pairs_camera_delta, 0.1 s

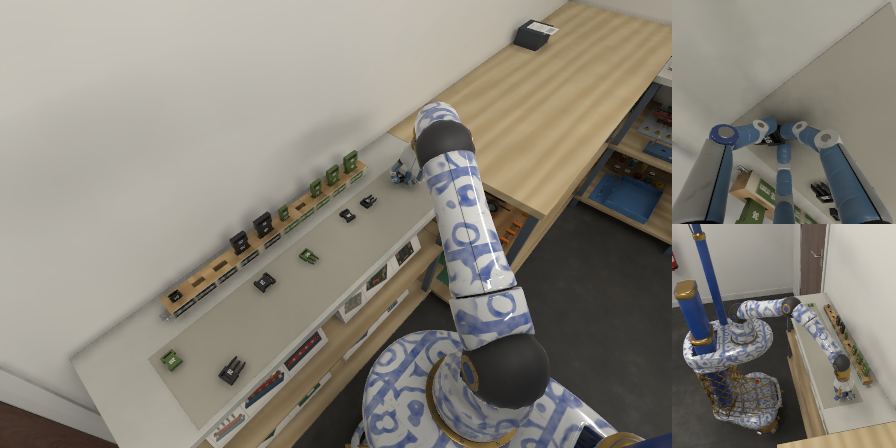R 213 -135 1119, -10 49 86, -39 78 -49, 16, tips 0 -18 146, 3 2 144, -23 13 148. Base. Camera 793, -2 -64 -77

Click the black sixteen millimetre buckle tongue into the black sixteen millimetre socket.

position x=+0 y=+1 z=+1 rotation rx=-0.1 ry=+0.1 rz=-0.2 grip=-2 thumb thumb_x=+0 thumb_y=-1 thumb_z=-1 index index_x=+0 index_y=+0 index_z=+0 middle middle_x=+2 middle_y=-1 middle_z=+0 | base forward=+0 left=+0 turn_left=+0.0
